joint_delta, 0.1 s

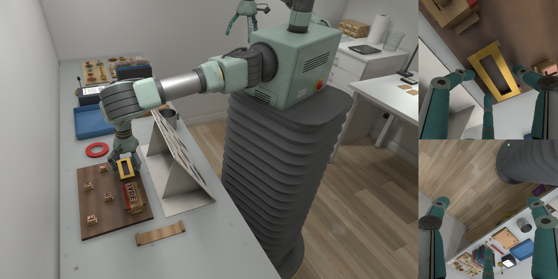R joints 106 43 -76 114 -120 137 115, 409 -193 1214, 0 0 -100, 0 100 0, 142, tips 0 -82 147, 71 41 147, -71 41 147. L joints 81 80 -119 102 -118 63 81, 343 498 837, 0 0 -100, 32 95 0, 69, tips 0 56 146, 31 -18 146, -31 -18 147. Torso joints 447. Base. Camera -451 821 1591, 58 -55 -61, -67 -74 4

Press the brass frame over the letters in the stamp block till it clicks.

L500500500500500500500475t500481500i491505500m509506500 B500500500
